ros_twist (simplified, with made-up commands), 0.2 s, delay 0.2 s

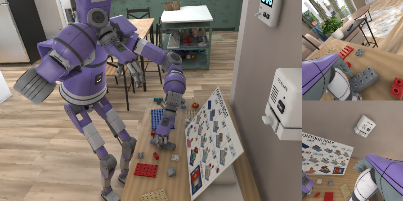R 443 -153 420, 0 0 -100, 100 0 0, 96, tips 15 -12 123, 21 106 124, 4 106 125, -13 107 122. L 472 -17 19, 0 0 -100, -14 99 0, 29, tips 16 -16 125, 15 -77 125, 6 -43 75, -10 -41 66. Base. Camera 964 -657 761, -55 65 -52, 79 61 -7

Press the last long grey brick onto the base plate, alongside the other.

right_twist: {linear: {x: 0.000, y: 0.000, z: 0.000}, angular: {x: 0.00, y: 0.00, z: 0.00}}
right_gripper: {position: 0.096}
right_thumb: {thumb_x: 0.000, thumb_y: 0.000, thumb_z: 0.000}
right_index: {index_x: 0.000, index_y: 0.000, index_z: 0.000}
right_middle: {middle_x: 0.000, middle_y: 0.000, middle_z: 0.000}
right_ring: {ring_x: 0.000, ring_y: 0.000, ring_z: 0.000}
left_twist: {linear: {x: 0.000, y: 0.000, z: 0.000}, angular: {x: 0.00, y: 0.00, z: 0.00}}
left_gripper: {position: 0.018}
left_thumb: {thumb_x: 0.000, thumb_y: -0.014, thumb_z: 0.000}
left_index: {index_x: 0.000, index_y: 0.015, index_z: 0.000}
left_middle: {middle_x: 0.000, middle_y: 0.000, middle_z: 0.000}
left_ring: {ring_x: 0.000, ring_y: 0.000, ring_z: 0.000}
cmd_vel: {linear: {x: 0.000, y: 0.000}, angular: {z: 0.00}}
